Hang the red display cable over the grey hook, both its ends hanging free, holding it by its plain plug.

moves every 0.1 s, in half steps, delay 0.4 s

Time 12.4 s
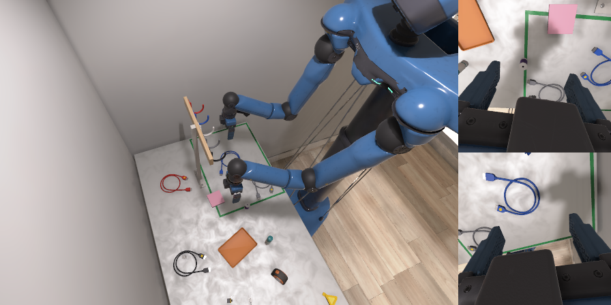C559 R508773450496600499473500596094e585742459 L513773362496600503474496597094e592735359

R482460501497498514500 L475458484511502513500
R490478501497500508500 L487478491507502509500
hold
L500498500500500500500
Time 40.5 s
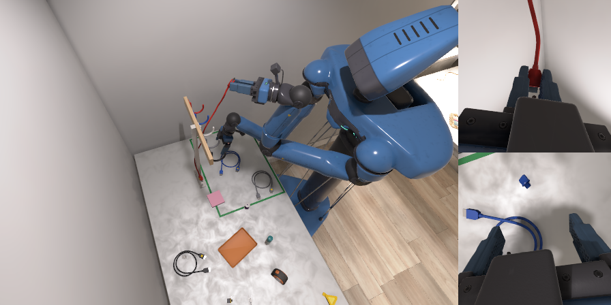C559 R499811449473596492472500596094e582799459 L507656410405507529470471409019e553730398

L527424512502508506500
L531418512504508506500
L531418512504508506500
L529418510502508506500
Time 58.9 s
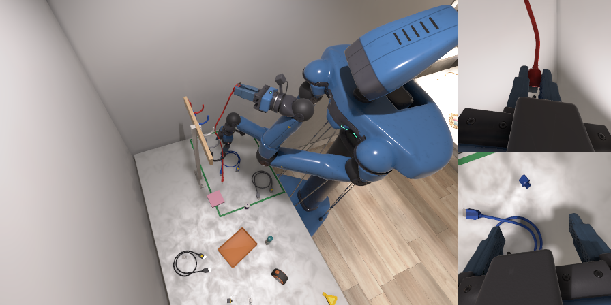C559 R499811449473596492472500596094e582799459 L512658408410504543457472414019e550734388

hold
hold
hold
hold
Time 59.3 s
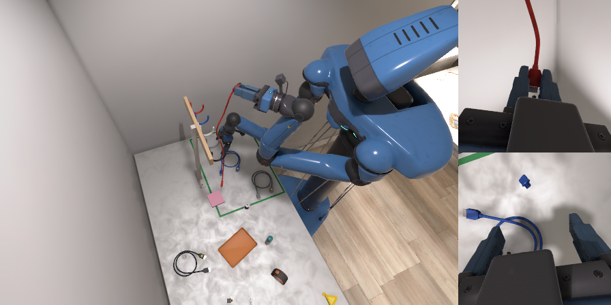C559 R499811449473596492472500596094e582799459 L512658408410504543457472414019e550734388

hold
hold
hold
hold
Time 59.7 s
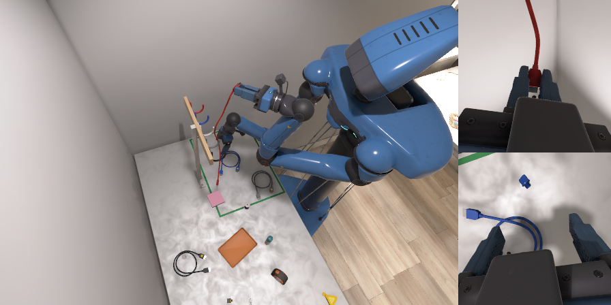C559 R499811449473596492472500596094e582799459 L512658408410504543457472414019e550734388

hold
hold
hold
hold
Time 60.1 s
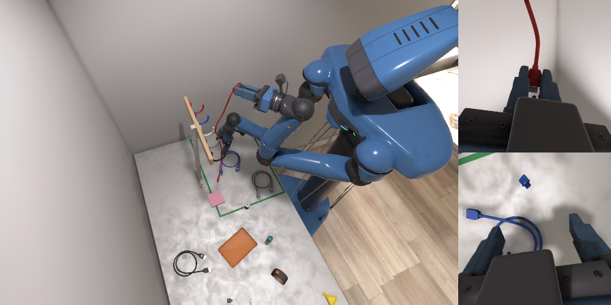C559 R499811449473596492472500596094e582799459 L512658408410504543457472414019e550734388

hold
hold
hold
hold
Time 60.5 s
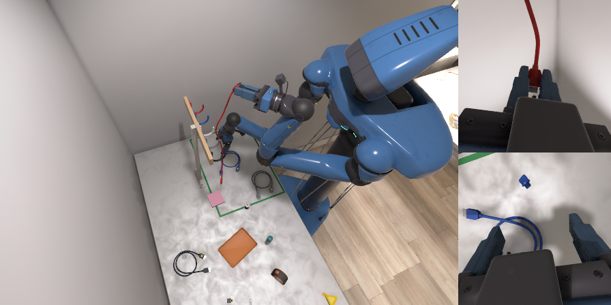C559 R499811449473596492472500596094e582799459 L512658408410504543457472414019e550734388

hold
hold
hold
hold
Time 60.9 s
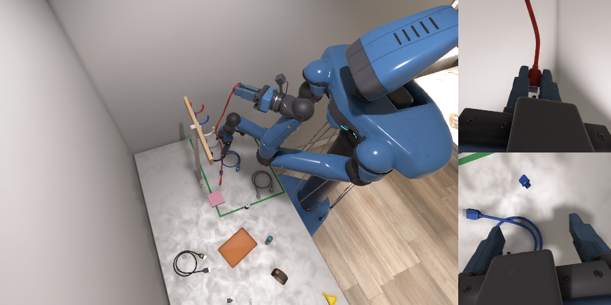C559 R499811449473596492472500596094e582799459 L512658408410504543457472414019e550734388

hold
hold
hold
L491500489496500504500
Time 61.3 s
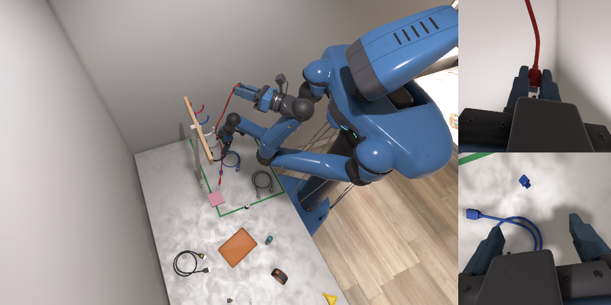C559 R499811449473596492472500596094e582799459 L512658408410504543457472414019e550734388

L478500474491502507500
L469500458489504511500
L464500445489504511500
L470502438491506511500
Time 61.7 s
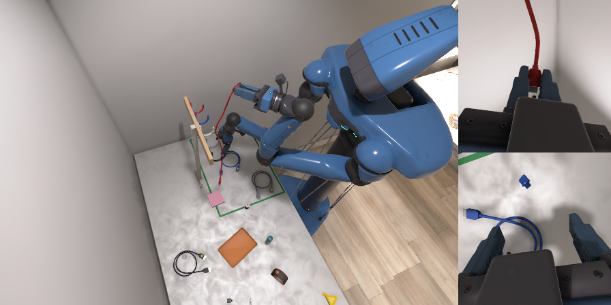C559 R499811449473596492472500596094e582799459 L512658408410504543457472414019e550734388

L484504435493508512500
L501506432493508512500
L513512429491510511500
L525522424489514513500
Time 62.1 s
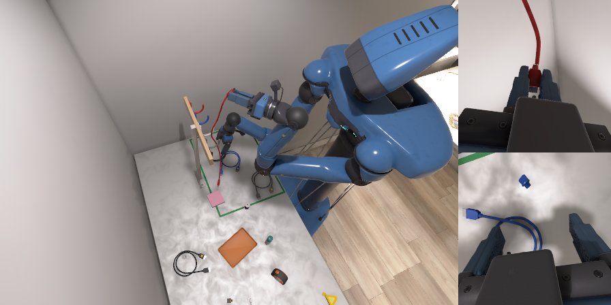C559 R499812449473596492472500596094e582799460 L505658400411501545458462418019e547736375

L535536422487518517500
L549550433485520521500
L558558448482522523500
L562560466482524523500
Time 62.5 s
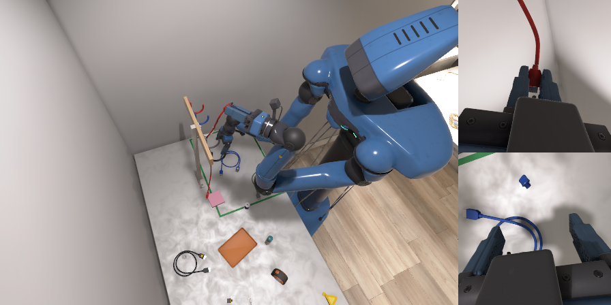C559 R499812449473596492472500596094e582799459 L505660385414497551457453423019e547741354

L563560480482524523500
L559562492480524523500
L556564498480522525500
L552566504480520525500
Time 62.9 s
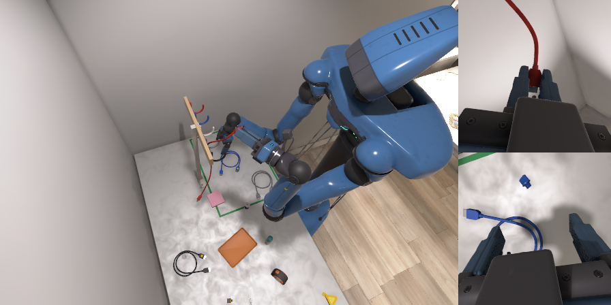C559 R499811449473596492472500596094e582799459 L515671370423491563455438436019e557755332

L548568507480520525500
L541570511480520527500
L535574512480518529500
L529576512480516529500
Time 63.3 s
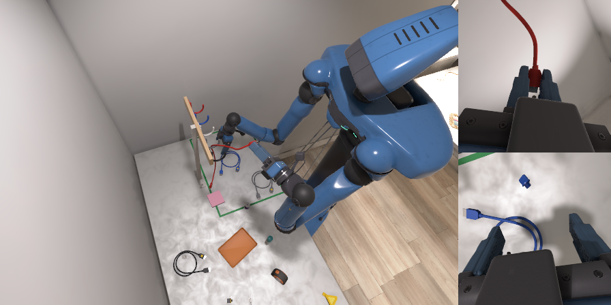C559 R499811449473596492472500596094e582799460 L528684367436489576458422453019e572770325

L526578508480514527500
L522580502480512529500
L516582499480510531500
L510584499480510531500
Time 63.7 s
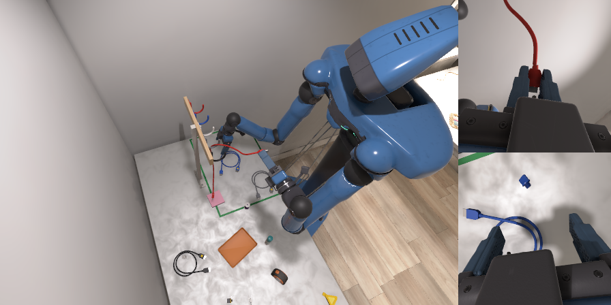C559 R499811449473596492472500596094e582799460 L537700369450490586470409471019e585783329

L508584499480508531500
L502584500482506531500
L498584502482504533500
L494584504482504533500
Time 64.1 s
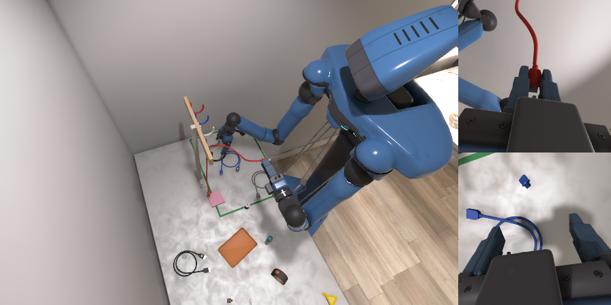C559 R499811449473596492472500596094e582799459 L542718369460493591489401488019e598792336

L490584505482502533500
L485584507482500533500
L481584509482498533500
L475584512482498533500
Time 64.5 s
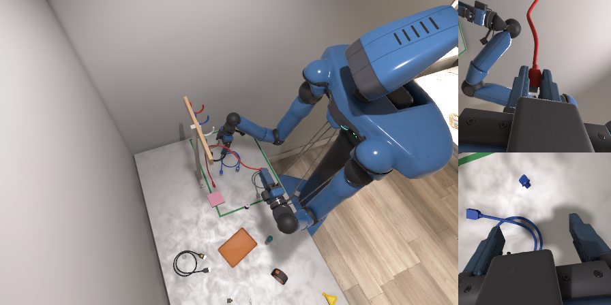C559 R499811449473596492472500596094e582799459 L543737369466497594513401502019e609797343

L469582516482498533500
L463582517482496533500
L459580519482494531500
L454576523482492531500
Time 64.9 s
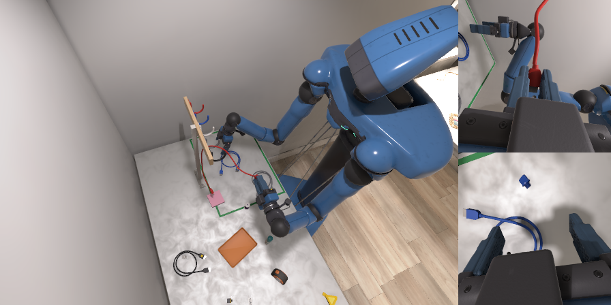C559 R499811449473596492472500596094e582799459 L540756371467501594538409515019e617800348

L446572526482490531500
L438568528480490531500
L432562531478490531500
L425554535478488529500
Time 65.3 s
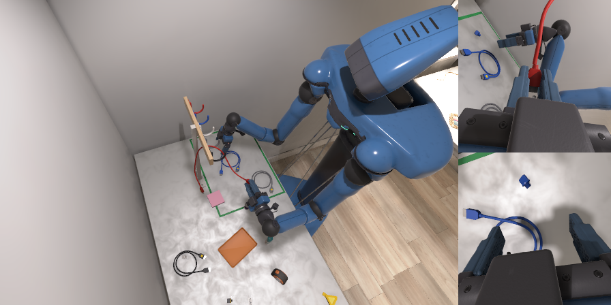C559 R499811449473596492472500596094e582799459 L532775375464506593558423527019e620801352

L421548539478488527500
L423540537479488521500
L432532531479490517500
L448522523483492511500
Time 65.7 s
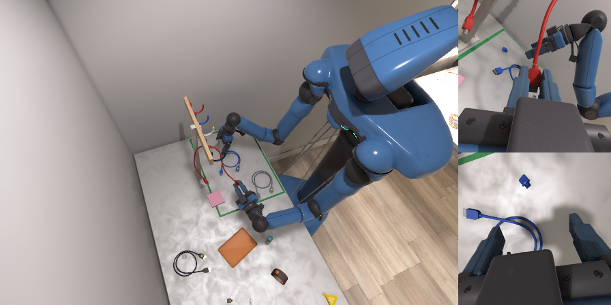C559 R499811449472596492472500596094e582799459 L518790382457510590572445541019e618800353

L465512516490494505500
L481504507494496502500
hold
L500498500
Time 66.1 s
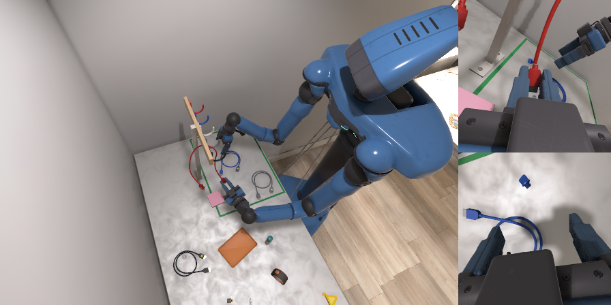C559 R499811449472596492472500596094e582799459 L502800390448516584577465554019e610799354

hold
hold
hold
hold
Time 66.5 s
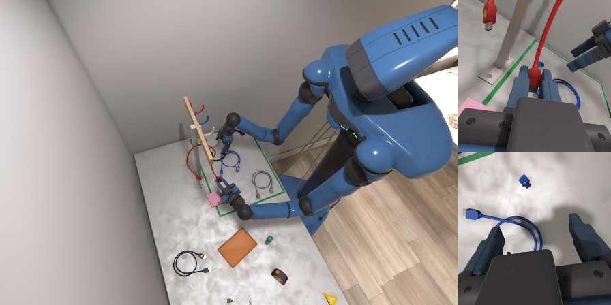C559 R499811449472596492472500596094e582799459 L497802392446519582576470557019e608798354

hold
hold
hold
hold
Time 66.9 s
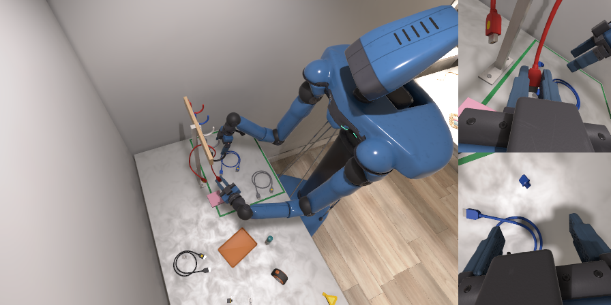C559 R499811449472596492472500596094e582799459 L497802392446519582576470557019e608798354

hold
hold
hold
hold
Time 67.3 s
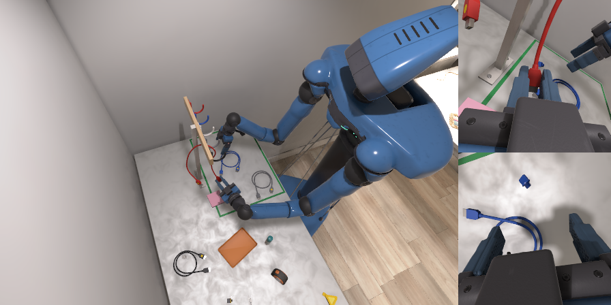C559 R499811449472596492472500596094e582799459 L497802392446519582576470557019e608798354

hold
hold
hold
hold
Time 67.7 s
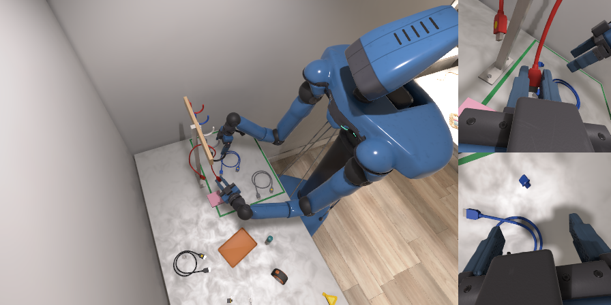C559 R499811449472596492472500596094e582799459 L497802392446519582576470557019e608798354

hold
hold
hold
hold
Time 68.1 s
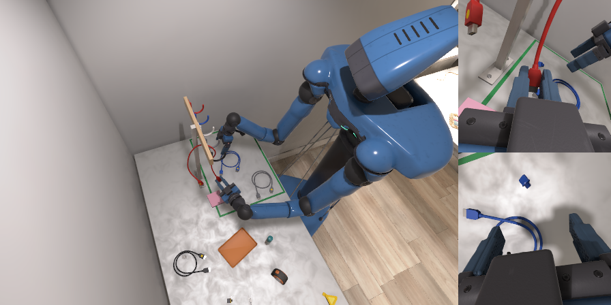C559 R499811449472596492472500596094e582799459 L497802392446519582576470557019e608798354

hold
hold
hold
hold
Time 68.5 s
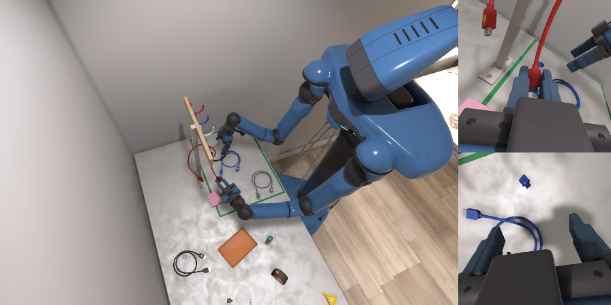C559 R499811449472596492472500596094e582799459 L497802392446519582576470557019e608798354

hold
hold
hold
hold
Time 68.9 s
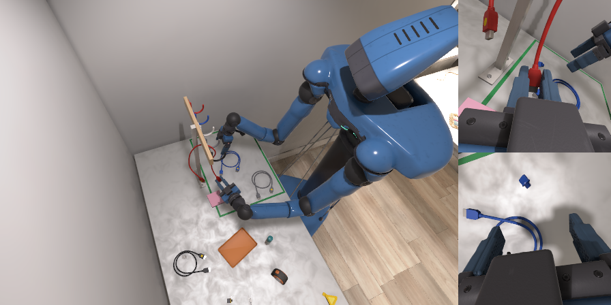C559 R499811449472596492472500596094e582799459 L497802392446519582576470557019e608798354

hold
hold
hold
hold
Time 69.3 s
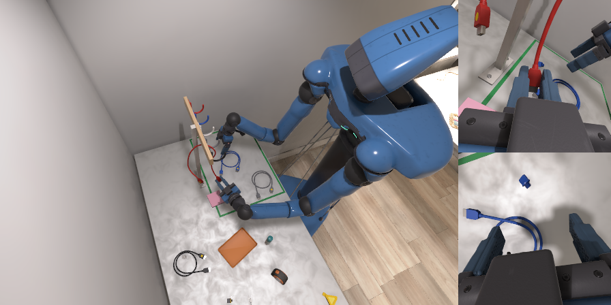C559 R499811449472596492472500596094e582799459 L497802392446519582576470557019e608798354

hold
hold
hold
hold
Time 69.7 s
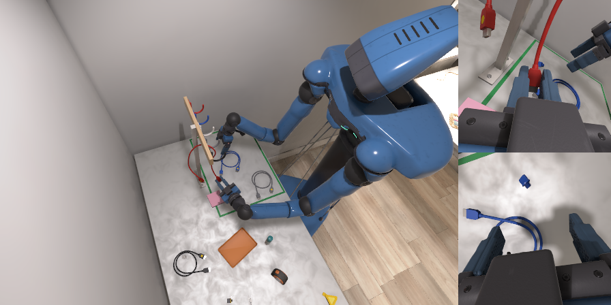C559 R499811449472596492472500596094e582799459 L497802392446519582576470557019e608798354

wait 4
L500500500500500500540
L500500500500500500540
L500500500500500500540
L500500500500500500540
L500500500500500500527
hold
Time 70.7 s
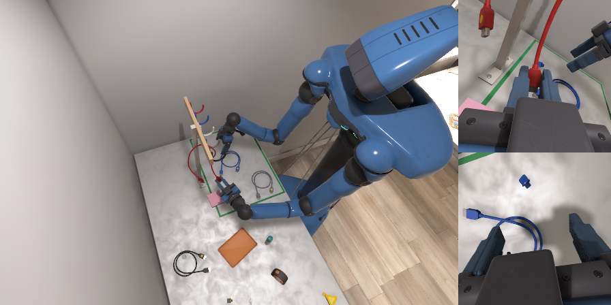C559 R499811449472596492472500596094e582799459 L497802392446518582576470557019e608798354

L502498498
L515498491
L529496480
L548494465
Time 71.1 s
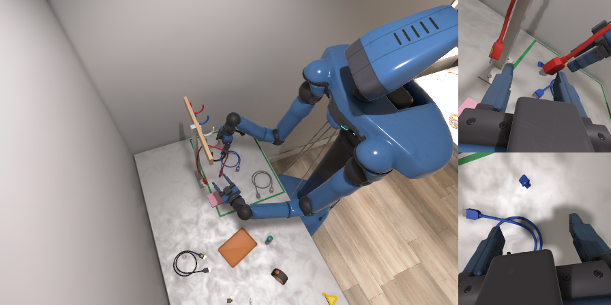C559 R499811449473596492472500596094e582799459 L497802392446518582576470557059e608798354

L563494456
L567494452
L563494456
L548496467
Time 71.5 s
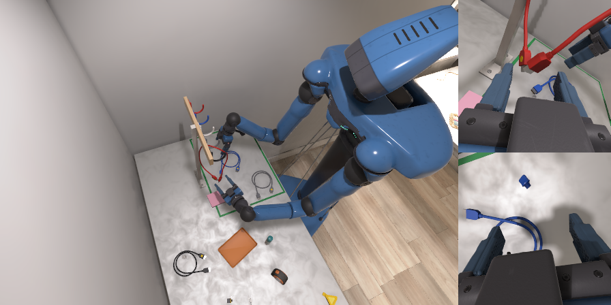C559 R499812449473596492472500596094e582799459 L502801388446519582576470557060e611799354

L531498480
L515498491
hold
L500498500
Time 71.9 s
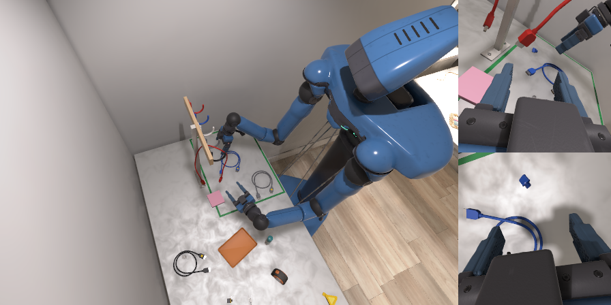C559 R499811449472596492472500596094e582799459 L516800378445519582576470558060e622801354

hold
hold
hold
L500500500
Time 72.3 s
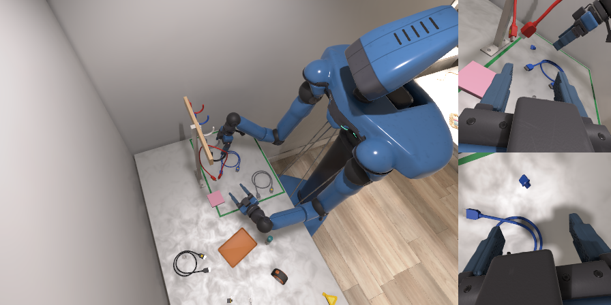C559 R499811449473596492472500596094e582799460 L519800377446519582576470557060e625801355

hold
hold
hold
hold
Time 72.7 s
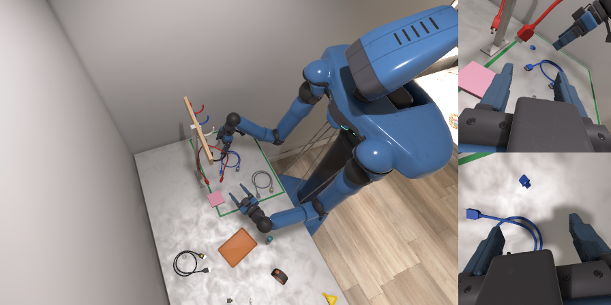C559 R499811449472596492472500596094e582799459 L519800377446518582576470557060e625801355

hold
hold
hold
hold
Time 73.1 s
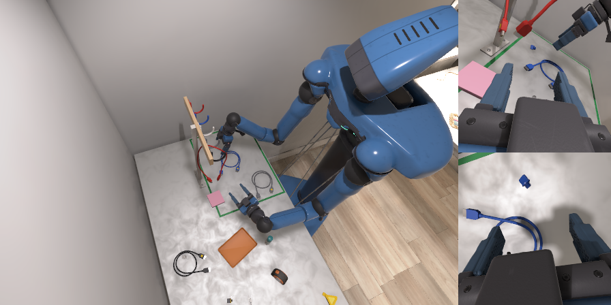C559 R499811449473596492472500596094e582799459 L519800377446518582576470557060e625801355

hold
hold
hold
hold
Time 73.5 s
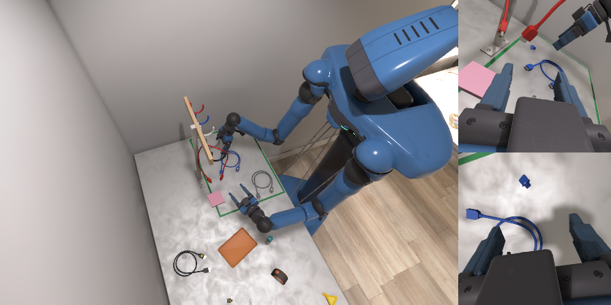C559 R499811449472596492472500596094e582799459 L519800377446518582576470557060e625801355

hold
hold
hold
hold
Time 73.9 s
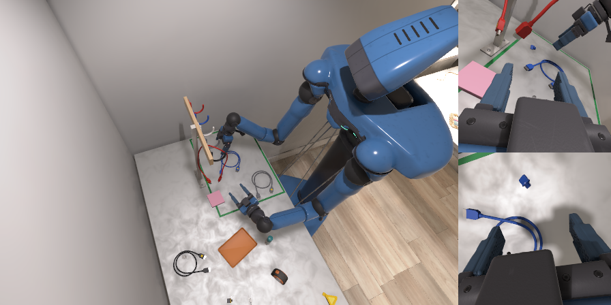C559 R499811449472596492472500596094e582799459 L519800377446518582576470557060e625801355

hold
hold
hold
hold
